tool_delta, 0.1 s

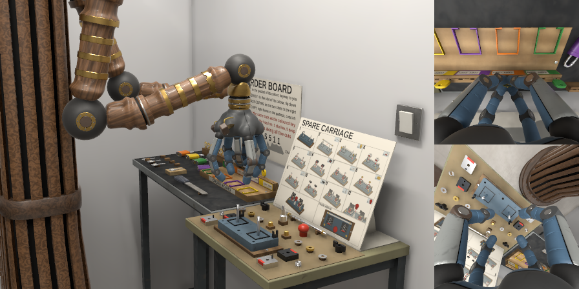R 59 414 1432, 0 100 0, -38 0 92, 78, tips 0 -49 179, 49 0 179, 0 48 179, -48 0 179. L 94 522 1966, 5 100 3, -95 4 30, 4, tips 0 12 178, 11 1 178, -1 -11 178, -12 0 178. Base. Camera 598, 0 23 97, 100 0 0

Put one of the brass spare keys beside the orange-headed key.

R500500500500500500501t500500500i500500500m500500500r500500500 L500500500500500500501t500501500i501500500m500499500r499500500 B500500500
